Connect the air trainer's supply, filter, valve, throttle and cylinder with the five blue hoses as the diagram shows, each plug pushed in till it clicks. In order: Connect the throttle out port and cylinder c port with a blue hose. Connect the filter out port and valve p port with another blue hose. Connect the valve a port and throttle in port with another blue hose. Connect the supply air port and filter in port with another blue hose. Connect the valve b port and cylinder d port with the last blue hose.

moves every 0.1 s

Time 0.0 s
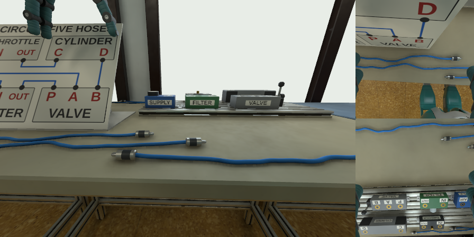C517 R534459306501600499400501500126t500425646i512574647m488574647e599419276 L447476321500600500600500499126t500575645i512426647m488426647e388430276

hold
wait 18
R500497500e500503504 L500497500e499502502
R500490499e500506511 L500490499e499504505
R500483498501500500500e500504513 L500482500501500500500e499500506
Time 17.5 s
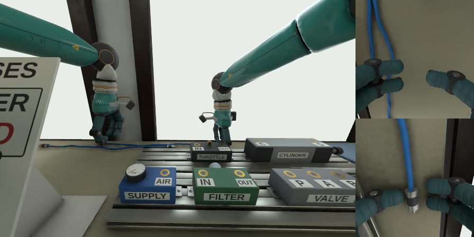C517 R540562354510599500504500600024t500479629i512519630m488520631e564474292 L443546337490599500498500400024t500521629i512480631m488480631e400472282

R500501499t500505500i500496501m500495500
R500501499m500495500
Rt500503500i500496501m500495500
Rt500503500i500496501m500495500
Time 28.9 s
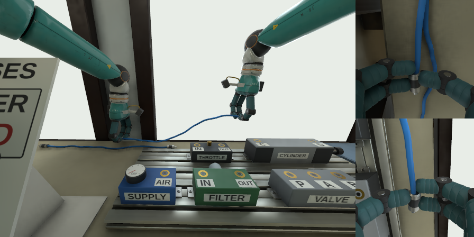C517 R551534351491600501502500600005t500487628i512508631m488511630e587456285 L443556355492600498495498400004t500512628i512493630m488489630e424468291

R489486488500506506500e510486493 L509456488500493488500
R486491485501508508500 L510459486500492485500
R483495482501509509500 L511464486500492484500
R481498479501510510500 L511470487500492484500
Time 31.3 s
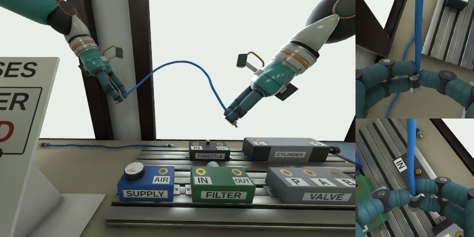C517 R529525322447580528548500588005t500487628i512507630m488510630e613443264 L455516344546588511525499403004t500512628i512493630m488489631e393448273

B486482500
B483478500
B480475500
B477472500
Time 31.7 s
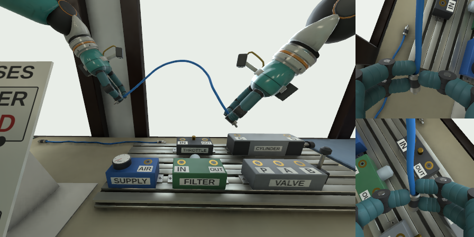C517 R529525322447580529548500588005t500487628i512507630m488510630e611443265 L455516344546588511525499403004t500512628i512493630m488489631e391448274

Rt500511494i500491495m500490495 B475468500
B474466501
B473465501
B472464500
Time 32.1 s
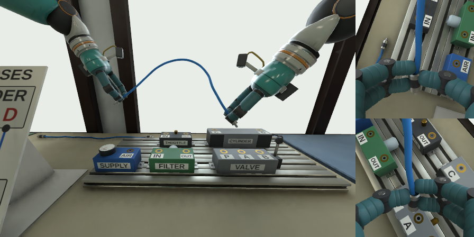C517 R529525322447580529548500588004t500487628i512507630m488510630e612443264 L455516344546588511525499403004t500512628i512494630m488489631e393448273

B471464500
B471464500
B473465500
B474467500
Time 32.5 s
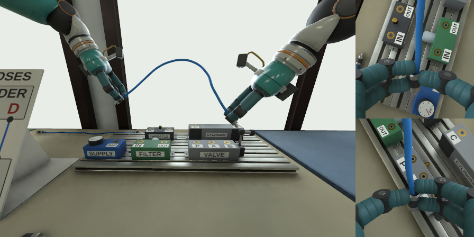C517 R529525322447580529548500588004t500487629i512507630m488510630e612443264 L455516344546588511525499403004t500512628i512494630m488489631e393448274

B476470500
B478472500
B481476500
B484480500
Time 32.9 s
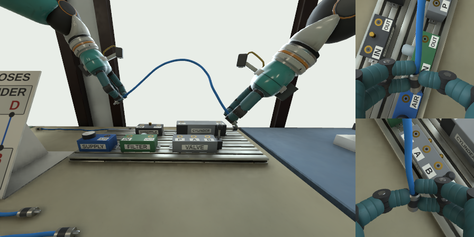C517 R529525322447580529548500588004t500487629i512506630m488510630e611443265 L455516344546588511525499403004t500512628i512494630m488489631e391448274

B488484500
R499500501 B491488500
B495493500
hold
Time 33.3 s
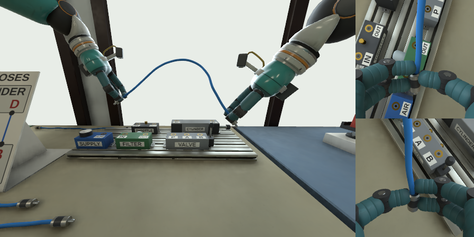C517 R529525322447580529548500588004t500487629i512506630m488510630e612443264 L455516344546588511525499403004t500512628i512494630m488489631e393448273

hold
hold
hold
hold
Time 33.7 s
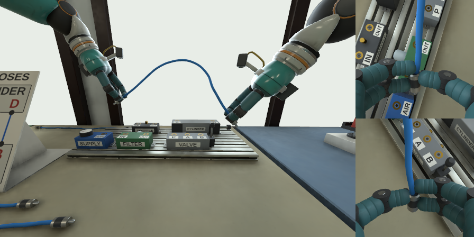C517 R529525322447580529548500588004t500487629i512506630m488509630e612443264 L455516344546588511525499403004t500512628i512494630m488489631e393448273

hold
hold
hold
hold
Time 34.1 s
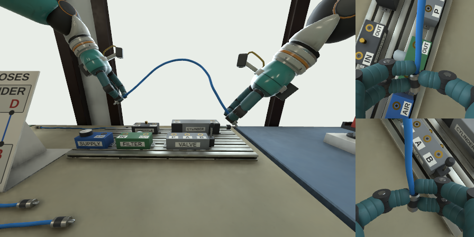C517 R529525322447580529548500588004t500487629i512506630m488509630e612443264 L455516344546588511525499403004t500512628i512494630m488489631e393448273

hold
hold
hold
hold
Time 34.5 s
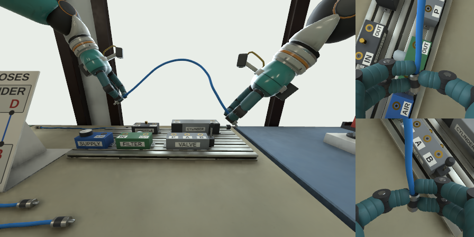C517 R529525322447580529548500588004t500487629i512506630m488509630e612443264 L455516344546588511525499403004t500512628i512494630m488489631e393448273

hold
hold
hold
hold
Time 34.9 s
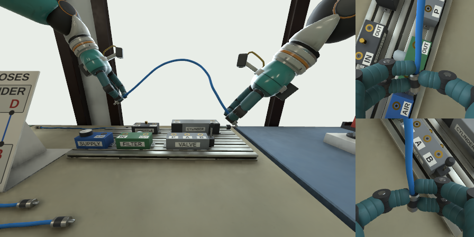C517 R529525322447580529548500588004t500487629i512506630m488509629e612443264 L455516344546588511525499403004t500512628i512494630m488489631e393448273

hold
hold
hold
hold
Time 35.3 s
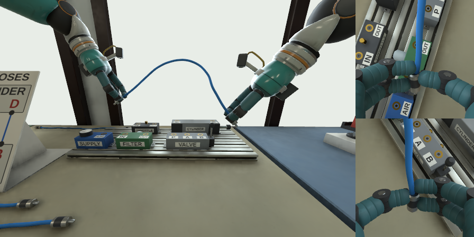C517 R529525322447580529548500588003t500487629i512506630m488509629e612443264 L455516344546588511525499403004t500512628i512494630m488489631e393448273

hold
hold
hold
hold
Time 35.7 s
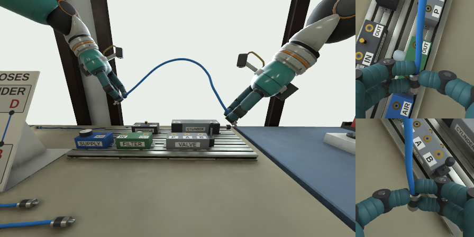C517 R529525322447580529548500588004t500487629i512507630m488510630e612443264 L455516344546588511525499403004t500512628i512494630m488489631e393448273

hold
hold
R498498504501500502500 L503499502500496499500
R495495509503500505500 L506498506501491498500
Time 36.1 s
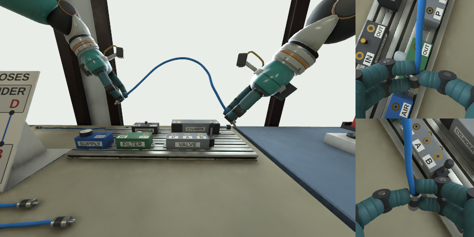C517 R529524323445578530548500588004t500487629i512507630m488510631e612444264 L455516345546588513529499404004t500512628i512494630m488489631e393448273

R493495514504500507500 L507500510502487496500
R492496518505501509500 L508502512502485494500
R490497520506501510500 L509504514503484493500
R489498521507502510500 L509505515504485492500
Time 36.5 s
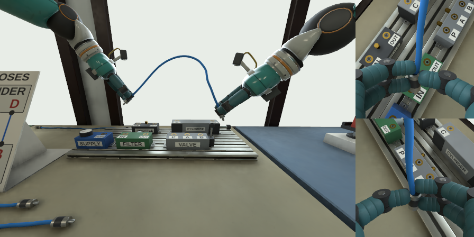C517 R525522330437569535549500587004t500487629i512507630m488510631e613449266 L459516350549583526548499412004t500512628i512494630m488489631e393448273

R488498521506502510500 L508507515506485492500
R487498522506502510500 L508507515507486491500
R487500523506503510500 L508507514508487490500
R487500523506504509500 L507508513508488490500
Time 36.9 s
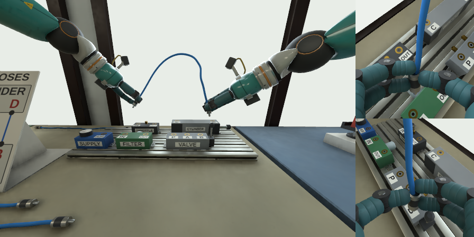C517 R518521341428554544553501585004t500487629i512507630m488510631e612458270 L463520358553571547567499426004t500512628i512494630m488489631e392449273

R486500522506504509500 L507508512510490490500
R485500522506504508500 L507509512511491489500
R485502523506505508500 L507510511512492489500
R484501525506506508500 L506510512513494489500e511506509
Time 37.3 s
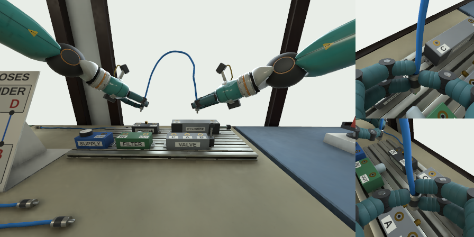C517 R512521350426542552558500582004t500487629i512507630m488510631e606464276 L465523363555555562575500434004t500512628i512494630m488489631e397448276

R483503526506508507500 L505510513513496489500e503522509
R481503527507509507500 L504512514513497489500
R480502530508511507500 L505512515513499489500
R480502531508513507500 L505510517512500490500
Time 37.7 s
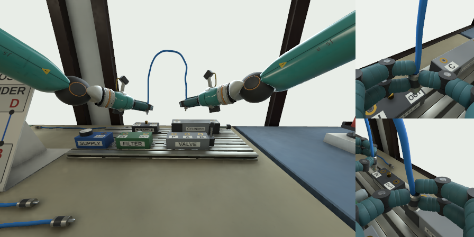C517 R502522364431526568570500571004t500487629i512507630m488510631e592464284 L468527370561530574577499437004t500512628i512494630m488489631e397461280

R481504529508515507500 L505511517509502493500
R483506526507516506500 L504510517507504495500
R485508522506516505500 L503509516504505497500
R488510517506517504500 L502509513502505498500
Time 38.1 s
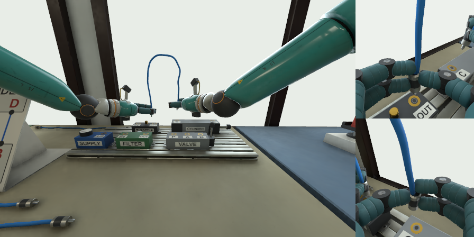C517 R496525376447513584585500553004t500487629i512507630m488510631e575470290 L471531377567519571573500431004t500512628i512494630m488489631e401474283

R491512511504516502500 L502509510502504498500
R493513507502514501500 L501508508501503499500
R496510504502511501500 L501506505500502500500
R497508501501508501500 L500504503500501500500
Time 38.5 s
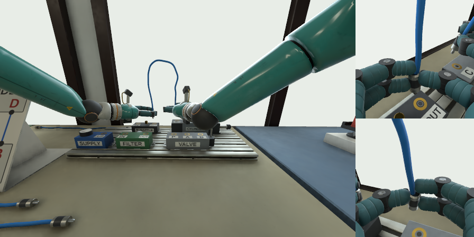C517 R494529379463509592593500537004t500487629i512507630m488510631e564477292 L471534380571517569570500428004t500512628i512494630m488489631e407477285

R499505500 L500502501500501500500
hold
hold
hold
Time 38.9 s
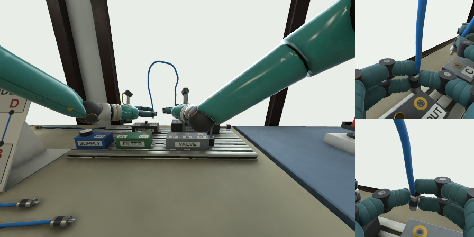C517 R493530379466509594594500534004t500487629i512507630m488510631e562478292 L471535380571517568569500428004t500512628i512494630m488489631e407478286

hold
hold
hold
hold
hold
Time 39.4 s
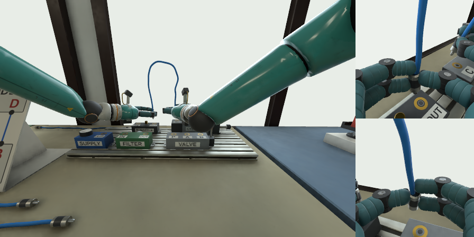C517 R493530379466509594594501534004t500487629i512507630m488510631e562478292 L471535380571517568569500428004t500512628i512494630m488489631e407478286

hold
hold
hold
hold
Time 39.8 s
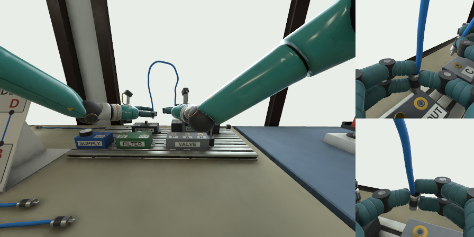C517 R493530379466509594594501534004t500487629i512507630m488510631e562478292 L471535380571517568569500428004t500512628i512494630m488489631e407478286

hold
hold
hold
R503505496495501494500 L502504495501500501500
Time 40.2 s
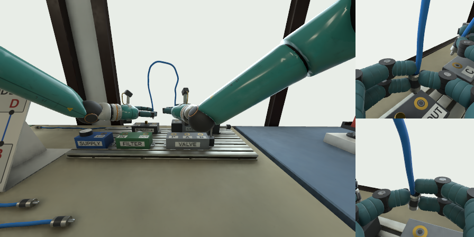C517 R493530379466509594594501534004t500487629i512507630m488510631e562478292 L471535380571517568569500428004t500512628i512494630m488489631e407478286

R506509491490501488500 L503507490503500503500
R505508493488500487500 L502507492503500503500
R502507497489500488500 L501505496503500503500
R500506500493500493500 L502505500
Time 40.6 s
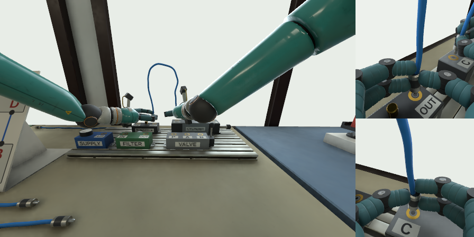C517 R496534376470529591593489535004t500487629i512507630m488510631e561469292 L472537377570517569569506428004t500512628i512494630m488489631e405480285

R499506503 L503505502
R499505504499500499500 L503505502
R499504503 L502504502
R499504501 L501504501
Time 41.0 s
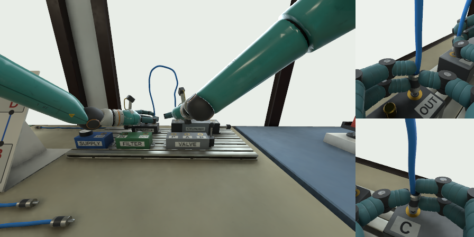C517 R495537377470532590593487535005t500487629i512507631m488510631e559470292 L473539378570517569569506428004t500512628i512494630m488489631e407481285

R499506500 L500505501
L500505500
R500505501 L499505500
L499504500
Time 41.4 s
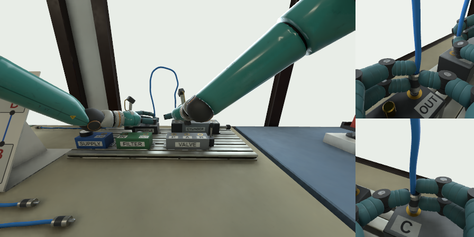C517 R495537378470532590593487535005t500487629i512508631m488510631e559470292 L473540378570517569569506428004t500512628i512494630m488489631e407482286

hold
hold
hold
L499507500
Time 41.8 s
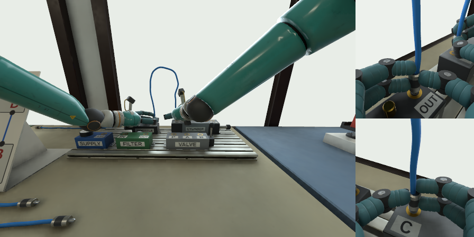C517 R495537378470532590593487535005t500487628i512508631m488510630e559470292 L473540378570517569569506428004t500512628i512494630m488489631e407482286

L499509500
L499511500
L499512500
L499513500
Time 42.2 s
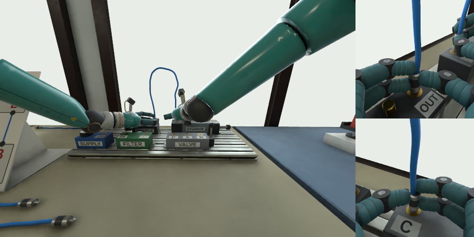C517 R495537378470532590593487535005t500487628i512508631m488510630e559471292 L473541378571516569569507428004t500512628i512494630m488489631e408483286

L499513500
L499514500
hold
L499512500
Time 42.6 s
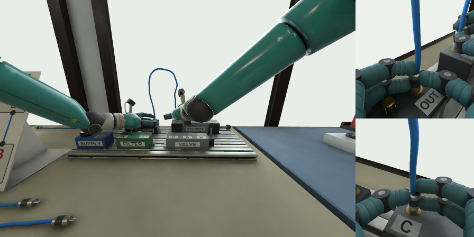C517 R495537378470532590593487535005t500487628i512508631m488511631e559471293 L473542378571516569569507428004t500512628i512494629m488489630e408484286

R500504501
hold
hold
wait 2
R500506501
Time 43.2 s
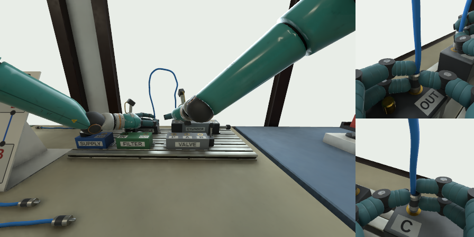C517 R495537378470532590593487535005t500487628i512508631m488511631e559471293 L473542378571516569569507428004t500512628i512494629m488489630e408484286

R500508501
R500510501
R500511501
R500512501
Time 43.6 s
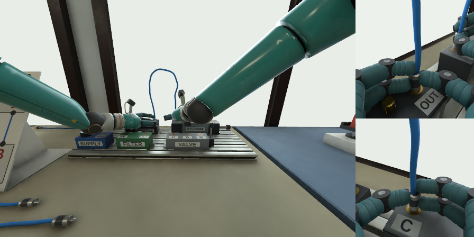C516 R495538378471531590593487535005t500487628i512508631m488511630e559472293 L473542379570516569569507428004t500512628i512494629m488489630e408485286

R500513501
R500513501
R500513501
R500512501
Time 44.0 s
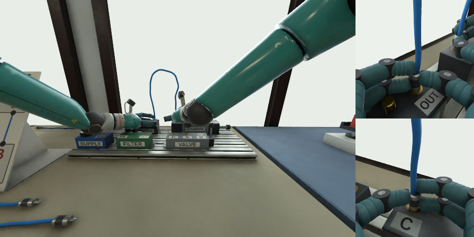C516 R495539378471531590593487535005t500488628i512508631m488511630e559473293 L473542379570516569569507428004t500512628i512494629m488489630e408485286

R500511501
hold
hold
hold
R500509501 L499509500
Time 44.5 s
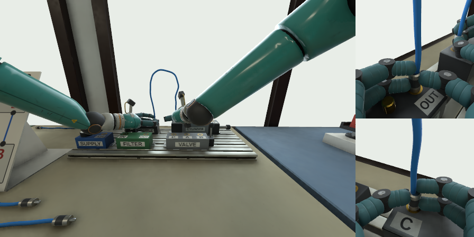C516 R495539378471531590593487535005t500488628i512508631m488511630e559473293 L473542379570516569569507428004t500512628i512494629m488489630e408485286

R500506501 L499507500
R500504501 L500505500
R500503501 L500503500
hold
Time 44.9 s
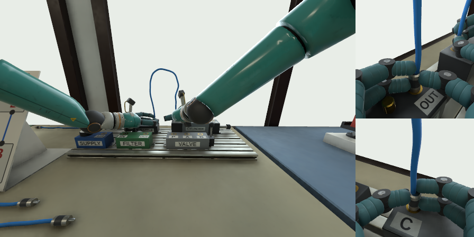C517 R495539377470532590593487535005t500487628i512508631m488511630e559471292 L473541378570517569569506428004t500512628i512494629m488489631e407483286

R500503501
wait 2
R500500501
hold
R500501501
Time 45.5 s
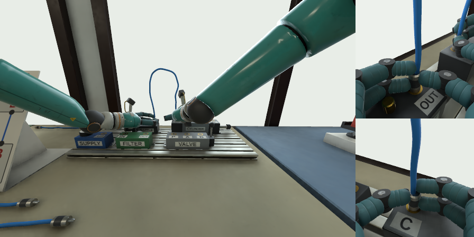C517 R495539377470532590593487535005t500487628i512508631m488511630e559471292 L473542378570517569569506428004t500512628i512494629m488489631e407483285

hold
R500500500
hold
hold
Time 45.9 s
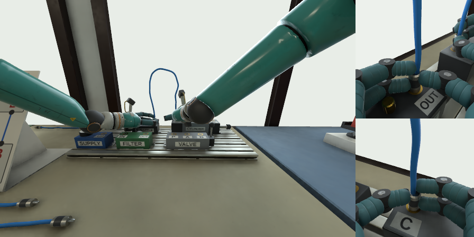C517 R495538377470532590593487535005t500487629i512508631m488511631e559471292 L473542378570517569569506428004t500512628i512494629m488489631e407483285

hold
Rt500511494
Rt500506497i500496497m500495497 Lt500494497i500502498m500505497
Rt500497500i500505499m500504499 Lt500503500i500493500m500497499
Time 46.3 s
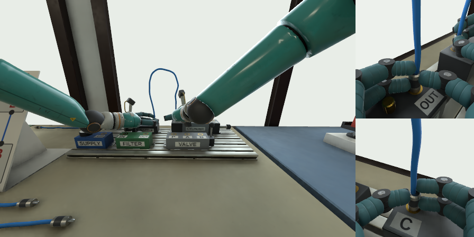C517 R495538377470532590593487535006t500487629i512509631m488511631e559471292 L473542378570517569569506428005t500513628i512493629m488488631e407483285

Rt500492502i500511500m500509500 Lt500508501i500487501m500492500
Rt500491501i500511499m500510500 Lt500509501i500487501m500491500
Ri500510500 Lt500508501
Rt500497500i500504500 Lt500503500i500496500m500497500
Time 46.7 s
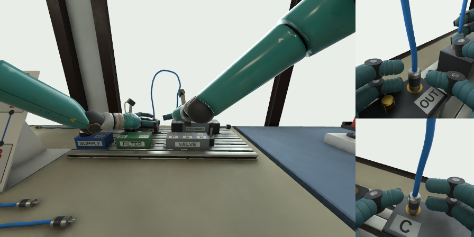C517 R495538377470532590593487535025t500478630i512520631m488520630e559471292 L473542378570518569569506428025t500522629i512480630m488480631e408484285

Rm500501500 Li500499500
R501502498499499500500t500501500i500499500 L498499499
R505498492499497500500m500499500 L492490492499498501500
R510492485498494499500 L486480485497496503500
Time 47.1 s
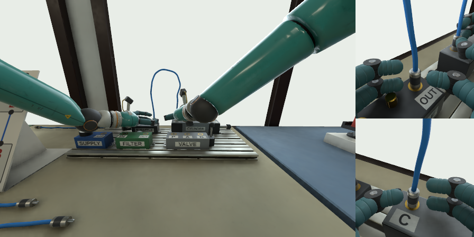C517 R496538376469533589592487537025t500479630i512520631m488521630e561469292 L471540376569518570570506429025t500522629i512479630m488480630e405481284

R515486480497489499500 L482473478493496507500
R518483478497484499500 L480471474490497509500
R519483479497481499500 L482474474489498510500
R518485482497481499500 L485479476488499511500
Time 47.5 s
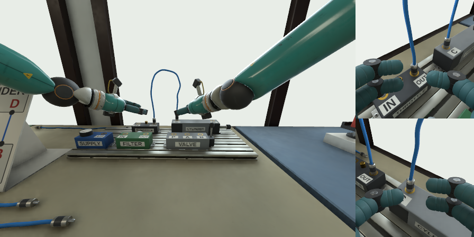C517 R504529366448537577580488559024t500479630i512520631m488520630e579461288 L462528365561538570573506432025t500521629i512479630m488480630e391465276

R518486484497481498500 L488481479488501511500
R518485485497481498500 L488482480487501511500
R519485484496481498500 L488482480487501511500
R520483483496482497500 L490481480487502511500
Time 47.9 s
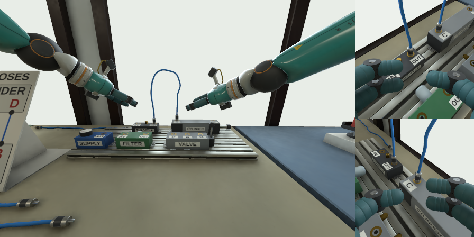C517 R511522358430542558560489580024t500479630i512520631m488520630e598462280 L456520356554560560572505430025t500521629i512479630m488480630e388447269

R523480482496483495500 L490481480487503512500
R524476478495484493500 L490477480487504512500
R525471473493487491500 L492473480488505511500
R525467469492491489500 L493472480490506510500
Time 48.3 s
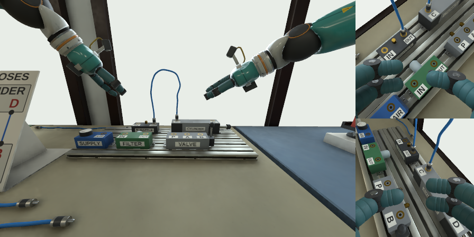C517 R522511347426555539540490591024t500479630i512520631m488520630e612462271 L452510346545578544566504425025t500521629i512479630m488480630e386440263

R523465468492496487500 L493471483493507508500
R521467468491502486500e505452477 L495470485495508506500
R517471472491507487500e501453477 L495470487496509504500
R513475477492511488500 L495472490497510502500
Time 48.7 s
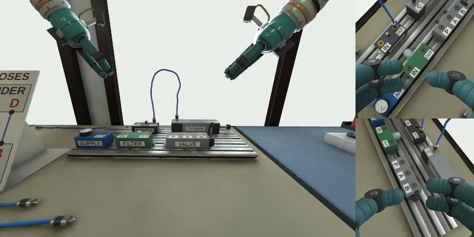C517 R531498334440572534543493590024t500479630i512520631m488520630e615442260 L450496340543584532556503417025t500521629i512479630m488480630e384435259

R510479482492513489500 L495473492498510501500
R507483487492515491500 L494474493499510501500
R503488491493516493500 L494475494499511501500
R500491494494516494500 L493477495499511501500
